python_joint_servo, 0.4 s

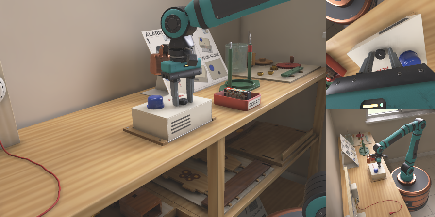R joints -3 -16 123 0 73 32, 479 23 88, 0 0 -100, 48 88 0, 40. Camera 84 771 358, 50 -80 -33, -86 -51 -6
arm.servo_j([-0.056, -0.283, 2.138, -0.002, 1.283, 0.560])
arm.gripper.move(0.040)

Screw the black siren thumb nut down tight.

arm.servo_j([-0.056, -0.283, 2.139, -0.003, 1.283, -0.537])
